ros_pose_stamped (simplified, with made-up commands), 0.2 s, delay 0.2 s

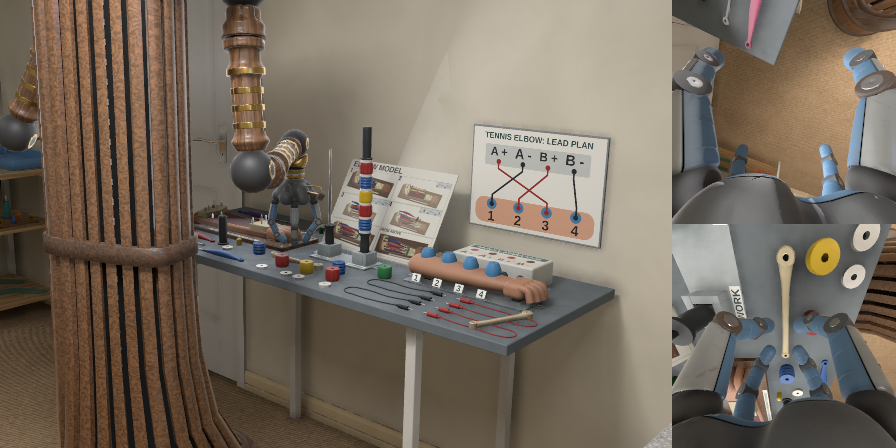R 428 -217 77, -1 0 -100, -43 90 0, 45, tips 0 -32 179, 32 0 179, 0 32 179, -32 0 179. L 463 520 199, 9 -7 -99, -64 -77 -1, 195, tips 0 110 179, 110 0 179, 0 -110 179, -110 0 179. Base. Camera -1783 -1255 706, 90 37 -23, 38 -92 1
right_pose: {position: {x: 0.4278, y: -0.2166, z: 0.0769}, orientation: {x: 0.219, y: -0.976, z: 0.000, w: 0.003}}
right_gripper: {position: 0.0450}
right_thumb: {thumb_x: 0.0000, thumb_y: -0.0324, thumb_z: 0.1790}
right_index: {index_x: 0.0322, index_y: 0.0000, index_z: 0.1791}
right_middle: {middle_x: 0.0000, middle_y: 0.0322, middle_z: 0.1789}
right_ring: {ring_x: -0.0320, ring_y: 0.0000, ring_z: 0.1790}
left_pose: {position: {x: 0.4631, y: 0.5204, z: 0.1986}, orientation: {x: 0.938, y: -0.342, z: 0.055, w: 0.016}}
left_gripper: {position: 0.1954}
left_thumb: {thumb_x: 0.0000, thumb_y: 0.1098, thumb_z: 0.1788}
left_index: {index_x: 0.1099, index_y: 0.0000, index_z: 0.1788}
left_middle: {middle_x: 0.0000, middle_y: -0.1098, middle_z: 0.1788}
left_ring: {ring_x: -0.1099, ring_y: 0.0000, ring_z: 0.1788}
base: {forward: 0.0000, left: 0.0000, turn_left: 0.000}

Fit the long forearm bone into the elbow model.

right_pose: {position: {x: 0.4249, y: -0.2164, z: 0.0208}, orientation: {x: 0.219, y: -0.976, z: 0.000, w: 0.001}}
right_thumb: {thumb_x: 0.0000, thumb_y: -0.0326, thumb_z: 0.1784}
right_index: {index_x: 0.0327, index_y: 0.0000, index_z: 0.1786}
right_middle: {middle_x: 0.0000, middle_y: 0.0318, middle_z: 0.1786}
right_ring: {ring_x: -0.0319, ring_y: 0.0000, ring_z: 0.1785}
left_pose: {position: {x: 0.4631, y: 0.5203, z: 0.1987}, orientation: {x: 0.938, y: -0.342, z: 0.055, w: 0.016}}
base: {forward: -0.0001, left: -0.0001, turn_left: 0.000}
